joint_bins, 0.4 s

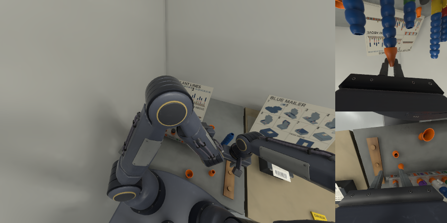R joints -13 14 1 129 -29 45 37, 321 -165 152, 0 0 -100, 0 100 0, 45. L joints -53 45 0 120 -96 84 138, 444 39 255, 86 44 -24, -42 90 16, 13. Torso joints 581. Base. Camera 43 30 742, 60 27 -75, 40 -92 0

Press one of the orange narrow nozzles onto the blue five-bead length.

128 128 128 128 128 128 128 104 128 128 128 128 128 128 128 104 128 128 128 128
